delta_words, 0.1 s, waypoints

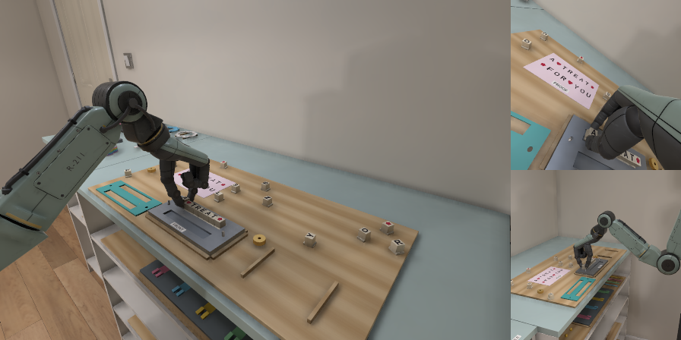R -170 311 564, -4 100 -4, 72 6 69, 4, tips 19 38 149, 21 70 150, 8 53 84, -13 49 74. Base. Camera 1220, 0 40 92, 100 1 0

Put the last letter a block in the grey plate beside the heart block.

R left 1 down 1 tipaway 2 tipright 1 close 4t500504499i500496499m500500500r500500500 B501500500
